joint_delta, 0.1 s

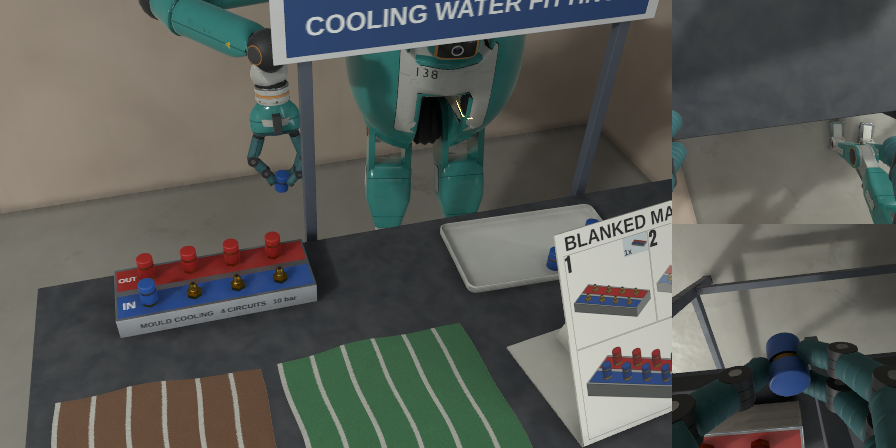R joints 35 88 -26 127 82 -80 -49, 375 -346 87, 19 4 -98, -13 99 1, 15, tips 0 -16 144, 12 16 146, -12 16 146. L joints 12 111 9 100 -69 91 -74, 373 485 266, 13 0 -99, 0 -100 0, 126, tips 0 75 145, 12 -74 147, -12 -74 147. Torso joints 480. Base. Camera 1458 -307 877, -77 4 -64, 6 100 -1

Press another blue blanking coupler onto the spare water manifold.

R463543524445532545420486t500525487i500478490m500477489 L499502499500501498500500
